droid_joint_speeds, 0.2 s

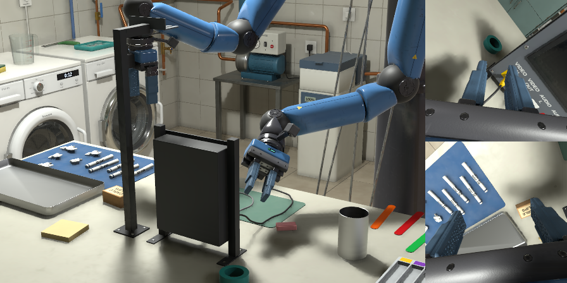R joints 1 34 82 0 -115 -1, 615 -225 241, 0 0 -100, 0 100 0, 94. L joints -20 3 79 -68 -62 -62, 572 230 115, 68 63 -39, 73 -50 47, 28. Torso joints 830. Base. Camera 1360 1335 662, -50 -81 -31, -85 53 -2

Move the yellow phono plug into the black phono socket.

[0.00, 0.00, 0.00, 0.00, 0.00, 0.00, 0.00, 0.09, -0.07, -0.22, -0.55, 0.73, -0.69, 0.70, 0.000, 0.000, 0.000, 0.00]
